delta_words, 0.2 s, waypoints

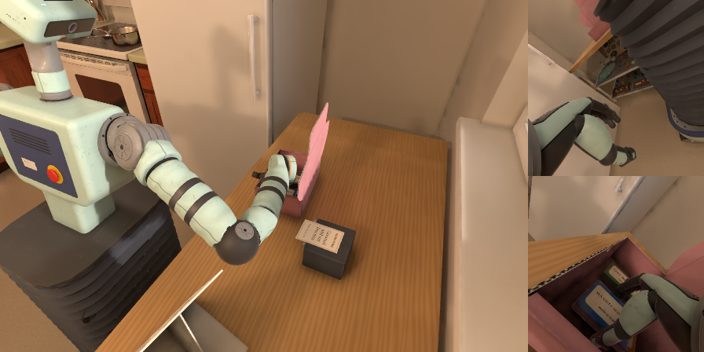R 54 684 753, -6 100 3, 38 0 93, 70, tips 13 -2 105, 18 81 105, 3 80 106. L -722 757 917, 0 100 -1, -97 -1 -25, 44, tips 13 -11 104, 18 -68 105, 4 -67 105. Base. Camera 1497, -1 63 77, 100 2 0

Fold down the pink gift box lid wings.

R up 28 open 1i500500500m500500500 L right 32 up 9 away 13 tipaway 1 ccw 1 tipright 1 open 12t500508500i500492500m500491500 B500500500
